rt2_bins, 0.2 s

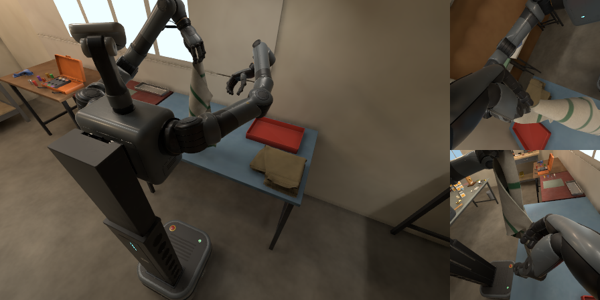R 561 -178 458, -72 5 -69, 23 96 -17, 40, tips 17 18 123, 26 75 125, 6 75 125, -15 75 121. L 510 -3 602, 18 -11 -98, 50 87 0, 0, tips 12 -39 123, 23 -45 123, 6 -51 126, -13 -48 121. Base. Camera -324 -508 965, 66 28 -70, 40 -92 1

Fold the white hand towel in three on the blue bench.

0 128 128 128 128 128 128 148 128 128 128 128 128 128 128 128 128 128 128 128 128 128 128 128 128 128 255 128 128 128 128 128 128 128 128 128 128 128 128 128 128 128
